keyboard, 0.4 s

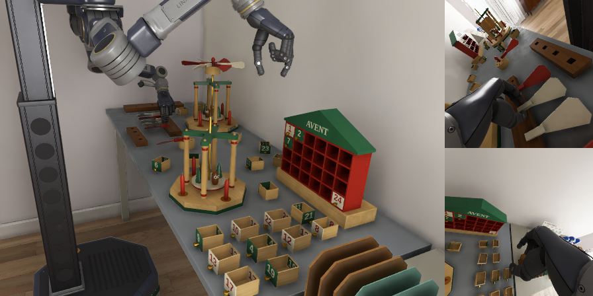R 122 125 824, 0 100 0, 100 0 -8, 22, tips 15 21 124, 15 73 126, 7 43 74, -10 40 66, -21 39 59. L -277 520 1686, 3 100 1, -37 0 93, 16, tips 15 -31 124, 24 -63 125, 6 -63 125, -10 -40 66, -22 -39 60. Base. Camera 568, 1 37 93, 100 -4 0

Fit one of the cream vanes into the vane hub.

L> d1 f5 x16 thumb 0 -4 0 index 0 8 0 middle 0 8 0
